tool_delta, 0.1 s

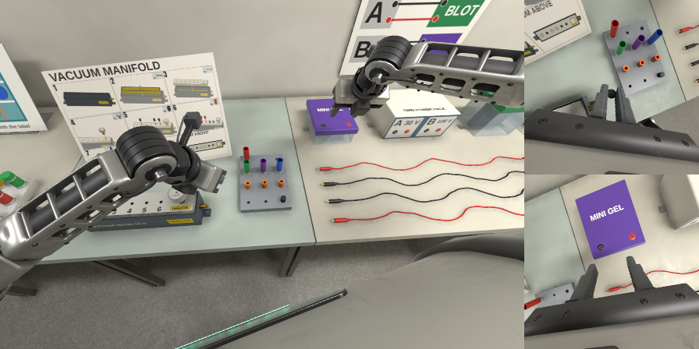R 227 373 482, 2 89 46, 100 0 -4, 50. L -108 401 283, 23 87 43, 88 0 -47, 13. Base. Head -18 54. Camera 538, 0 81 59, 100 0 0

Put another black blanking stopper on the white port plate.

R500500500 L493460469507500487487 B500500500
